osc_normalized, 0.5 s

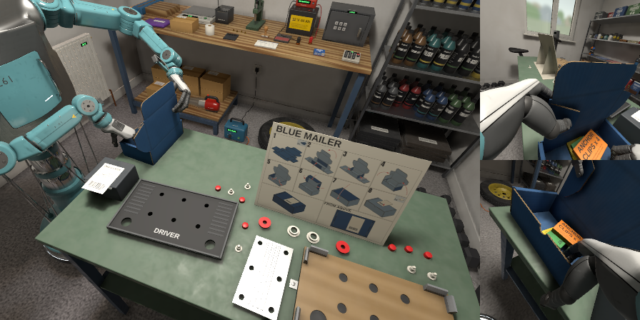R 384 87 843, -15 5 -99, 95 27 -14, 74, tips 15 1 124, 21 93 126, 4 88 125. L 526 228 973, -8 -76 -65, -99 11 0, 10, tips 16 -30 122, 21 -55 124, 4 -55 123. Base. Camera 1009 -492 1540, -19 68 -70, 95 32 6

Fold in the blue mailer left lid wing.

[-0.042, -0.015, 0.005, 0.000, 0.000, 0.000, -0.95, 0.000, 0.000, 0.000, 0.000, 0.000, 0.000, 0.005, 0.014, -0.007, -0.022, 0.081, 0.072, 0.000, 0.000, 0.000, -0.43, 0.003, 0.199, 0.005, -0.006, -0.245, -0.003, -0.001, -0.158, 0.009, 0.000, 0.000, 0.000]
